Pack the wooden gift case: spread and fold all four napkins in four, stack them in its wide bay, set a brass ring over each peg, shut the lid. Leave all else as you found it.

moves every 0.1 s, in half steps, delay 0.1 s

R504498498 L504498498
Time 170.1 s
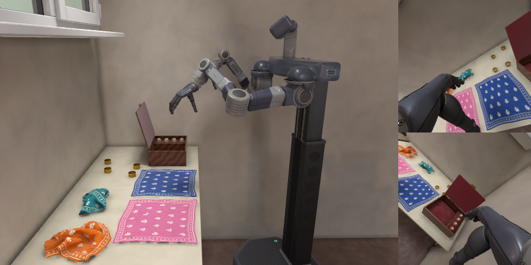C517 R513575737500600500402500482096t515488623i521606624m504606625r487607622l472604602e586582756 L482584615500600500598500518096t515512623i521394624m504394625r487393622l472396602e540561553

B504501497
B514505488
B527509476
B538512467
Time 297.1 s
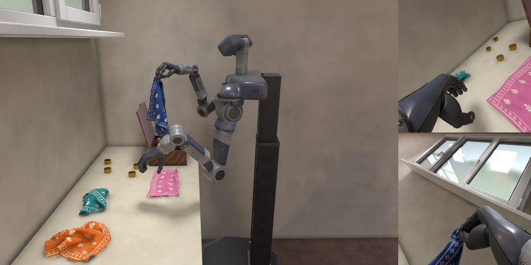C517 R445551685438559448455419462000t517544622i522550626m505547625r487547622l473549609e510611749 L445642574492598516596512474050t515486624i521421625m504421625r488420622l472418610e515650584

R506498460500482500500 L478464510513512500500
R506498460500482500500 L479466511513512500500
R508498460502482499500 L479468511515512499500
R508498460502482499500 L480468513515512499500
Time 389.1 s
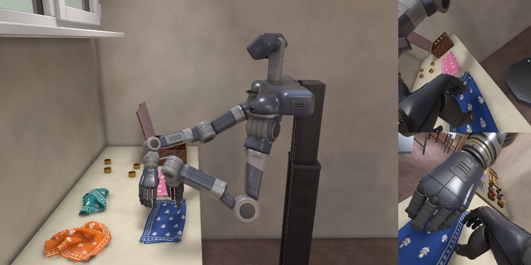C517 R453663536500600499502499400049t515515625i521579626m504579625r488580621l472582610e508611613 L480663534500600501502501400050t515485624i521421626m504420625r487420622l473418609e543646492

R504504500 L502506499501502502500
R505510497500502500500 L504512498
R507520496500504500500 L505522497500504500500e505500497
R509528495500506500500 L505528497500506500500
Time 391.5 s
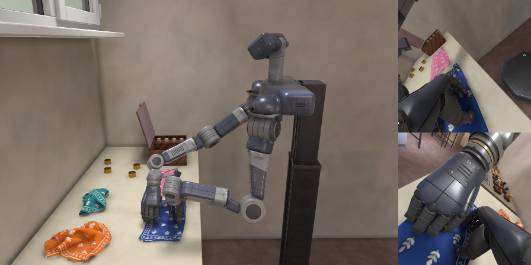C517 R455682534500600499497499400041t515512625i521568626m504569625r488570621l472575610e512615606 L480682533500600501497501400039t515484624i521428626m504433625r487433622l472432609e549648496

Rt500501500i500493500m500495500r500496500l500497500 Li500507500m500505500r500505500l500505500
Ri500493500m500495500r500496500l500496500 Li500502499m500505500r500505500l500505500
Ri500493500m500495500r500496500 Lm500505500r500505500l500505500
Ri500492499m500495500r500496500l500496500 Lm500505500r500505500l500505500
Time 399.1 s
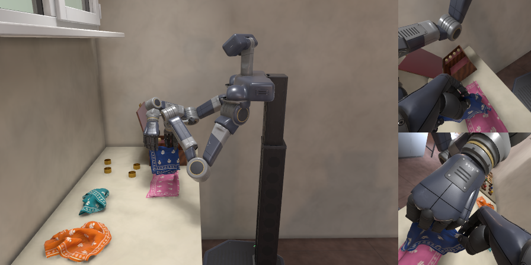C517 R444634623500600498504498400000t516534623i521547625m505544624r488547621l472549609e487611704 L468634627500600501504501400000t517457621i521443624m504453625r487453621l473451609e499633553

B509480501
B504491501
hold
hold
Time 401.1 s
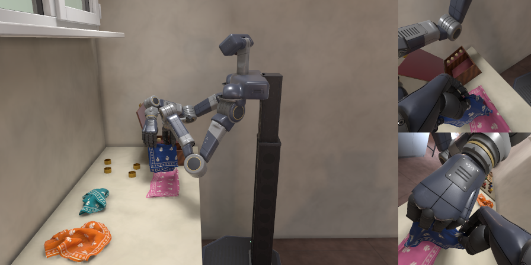C517 R442634630500600499504499400000t516534623i521547625m505544624r488547621l472549609e485611710 L466634633500600501504501400000t517457621i521443624m504453625r487453621l473451609e498633559

hold
hold
hold
hold
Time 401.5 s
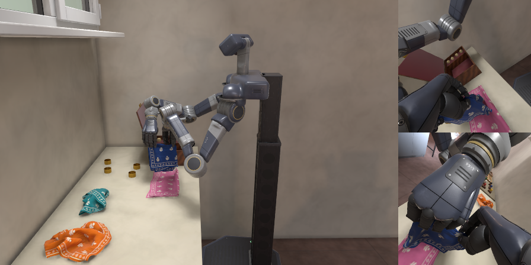C517 R442634630500600499504499400000t516534623i521547625m505544624r488547621l472549609e485611710 L466634633500600501504501400000t517457621i521443624m504453625r487453621l473451609e498633559

hold
hold
hold
hold
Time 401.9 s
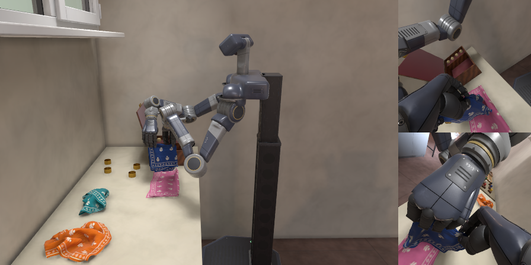C517 R442634630500600499504499400000t516534623i521547625m505544624r488547621l472549609e485611710 L466634633500600501504501400000t517457621i521443624m504453625r487453621l473451609e498633559

hold
hold
hold
hold
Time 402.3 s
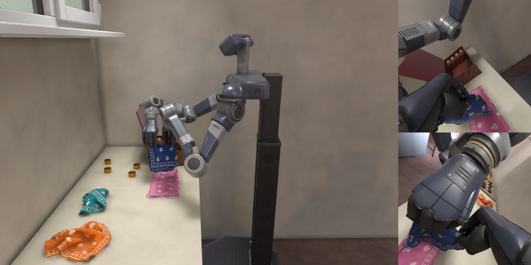C517 R442634630500600499504499400000t516534623i521547625m505544624r488547621l472549609e485611710 L466634633500600501504501400000t517457621i521443624m504453625r487453621l473451609e498633559

hold
hold
hold
hold
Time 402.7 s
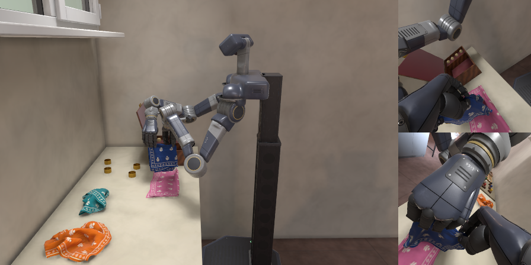C517 R442634630500600499504499400000t516534623i521547625m505544624r488547621l472549609e485611710 L466634633500600501504501400000t517457621i521443624m504453625r487453621l473451609e498633559

R503500510 L503500510
R504500520 L504502520
R505502534 L505502534500502500500
R504504546500502500500 L506504545
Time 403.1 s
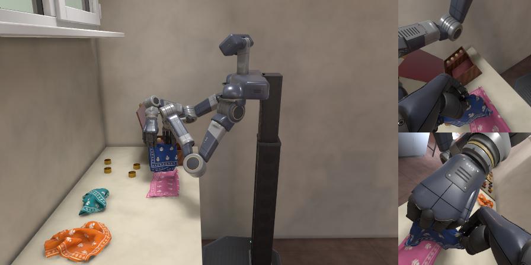C517 R442635635500600499504499400000t516534623i521547625m505544624r488547621l472549609e486612712 L466635638500600501503501400000t517457621i521443624m504453625r487453621l473451609e496632560

R505506556 L507506555
R505506561 L507506560501502502500
R504506563500502500500 L506506562
R504506563 L506506562
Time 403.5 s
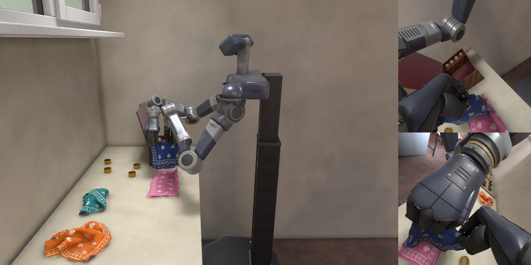C517 R442636647500600499502499400000t516534623i521547625m505544624r488547621l472549609e491616720 L467636649500600501502501400000t517457621i521443624m504453625r487453621l473451609e491631567

R503506562e519504535 L503506562
R503506560 L503506562
R502506563 L501506561500500500500
R502506563 L501506561
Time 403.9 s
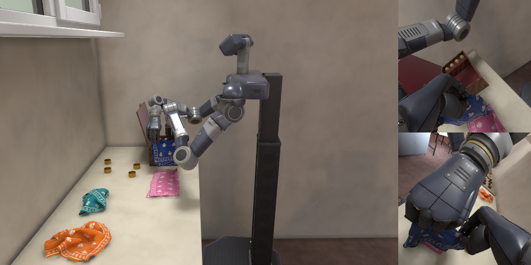C517 R442638660500600499502499400000t516534623i521547625m505544624r488547621l472549609e496618727 L467638663500600501502501400000t517457621i521443624m504453625r487453621l473451609e485629575

R499506562 L501506561e477484537
R501506561 L503506560e479484536
R501508561 L503508560e482486539
R501510561 L503510560
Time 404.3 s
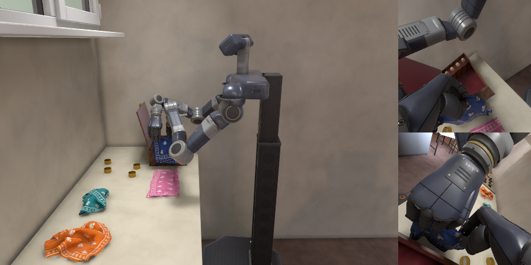C517 R442640674500600498502498400000t516534623i521547625m505544624r488547621l472549609e500619733 L467640677500600501502501400000t517457621i521443624m504453625r487453621l473451609e480625584

R503512560 L503514560
R502516558 L502516558
R501522556 L500522555
R500528555 L501528552
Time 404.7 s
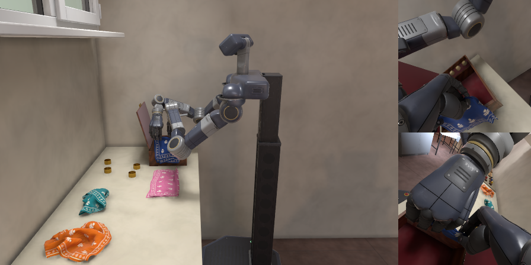C517 R442644687500600498502498400000t516534623i521547625m505544624r488547621l472549609e505620736 L467644690500600501502501400000t517457621i521443624m504453625r487453621l473451609e478623594

R501530552e516502517 L502530551
R501530552e516500517 L502530551
R501530552e514500513 L502530551
R502530551 L502530551
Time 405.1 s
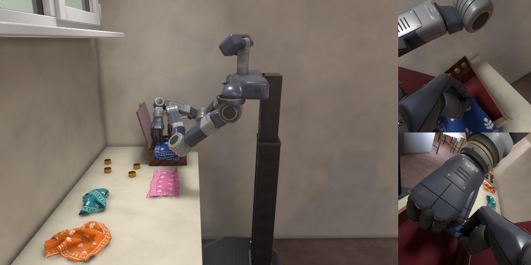C517 R442651699500600498502498400000t516534623i521547625m505544624r488547621l472549609e509621740 L466651702500600501502501400000t517457621i521443624m504453625r487453621l473451609e478622602

R502530551 L501530549
R500532550 L501532549
R500534547 L500536547
R501538545 L501538545
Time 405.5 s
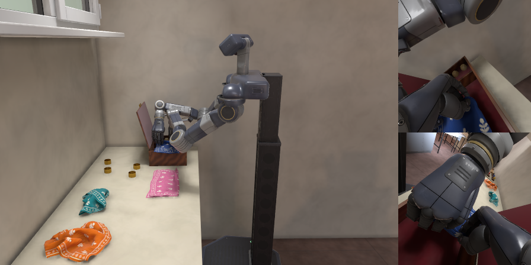C517 R441658710500600498502498400000t516534623i521547625m505544624r488547621l472549609e511622741 L466658713500600500502500400000t517457621i521443624m504453625r487453621l473451609e480621612

R500540543 L502540542
R500542538 L501542540
R501542531 L501542531
R502538524 L501538522
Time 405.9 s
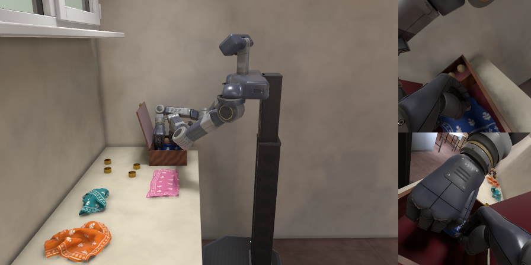C517 R441668719500600498502498400000t516534623i521547625m505544624r488547621l472549609e512622742 L466668722500600501502501400000t517457621i521443624m504453625r487453621l473451609e483620620

R501528515 L501530515e508496519
R502520508 L502520508e504494512
hold
R502502499 L504502498
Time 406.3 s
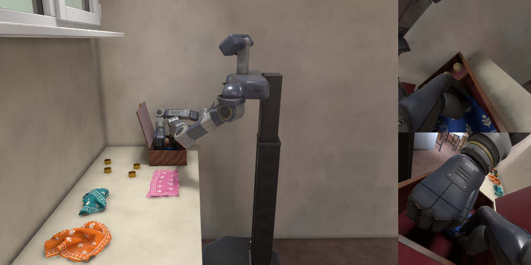C517 R441673722500600499502499400000t516534623i521547625m505544624r488547621l472549609e512623741 L466673725500600501502501400000t517457621i521443624m504453625r487453621l473451609e484619623

hold
hold
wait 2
R503496496
hold
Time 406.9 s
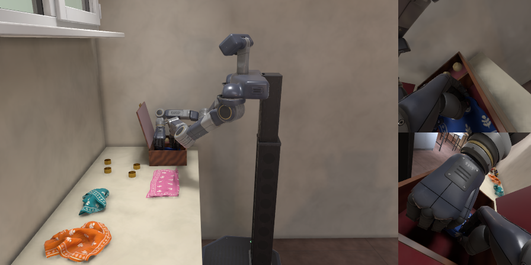C517 R441673722500600499502499400000t516534623i521547625m505544624r488547621l472549609e512623741 L466673725500600501502501400000t517457621i521443624m504453625r487453621l473451609e484620623

R503496496
R501498497
R501498497
L501498497
Ri497479489m501492495 Li499517492r500499500
Rt503524490i498489494m500500498r499505501l499505501 Lt501483492i499511495m501503496r500494501l499495500
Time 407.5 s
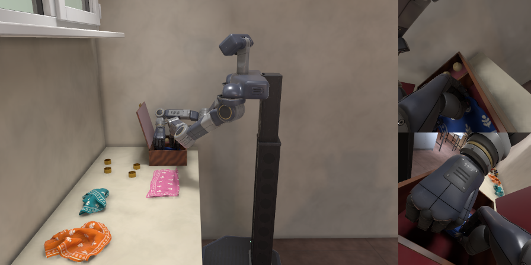C517 R441672722500600499502499400000t516534623i521547625m504544624r488547621l472549609e512623741 L466673725500600501502501400000t517457621i521443624m504453625r487453621l473451609e484620623

Rt500507499i500506500m500512501r499514501l499512501 Lt499501500i499500499m500490499r499486501l499491500
Rt500495501i500516501m500516501r499517500l499519501 Lt497514503i499493501m500486500r500485500l499484500
Rt500492502i501517501m500519501r500514500l500514500 Lt497517504i500492501m500483500r501490500l500488500
Rt500489502i501515500r501508500l501507499 Lt498516504r501492500
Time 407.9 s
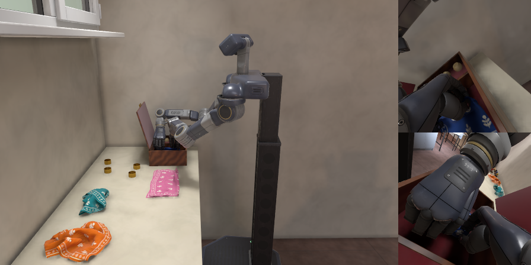C517 R441672722500600499502499400012t515533623i521561626m504560625r487563622l471565610e512623741 L466673725500600501502501400013t515467623i521437625m504440625r487439622l472437609e484620623

Rt500495501i500506500m500506501r501503500l501502499 Lt499506501i500497500m500494500l501495500
Ri500500499 Lt500501500
Ri500498500 Lt500498499i500501500m500501500
Rt500501500 Lt500499500
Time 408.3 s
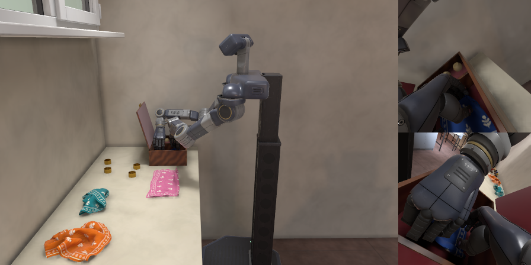C517 R441672722500600499502499400023t515528624i521565625m504566626r488566622l472567609e512623741 L466673725500600501502501400022t515472624i521435625m504435625r488434622l473432609e484620623

hold
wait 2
R503476496 L503476496m500500501
R503452496 L503452496
R503442496e496482514 L502442495
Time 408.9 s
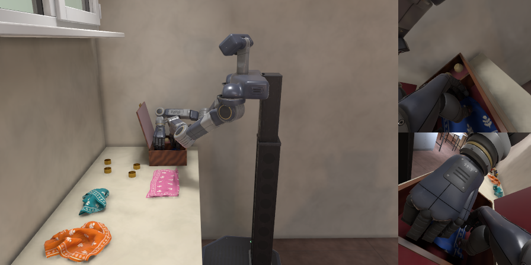C517 R441668722500600499502499400022t515528624i521565625m504566626r488566622l472567609e512622742 L466668725500600501502501400022t515472624i521435625m504435625r488434622l473432609e483618622

R502444492e494480514 L502442492
R503444489 L503444489
R503444489 L502444487
R504444486 L503446485
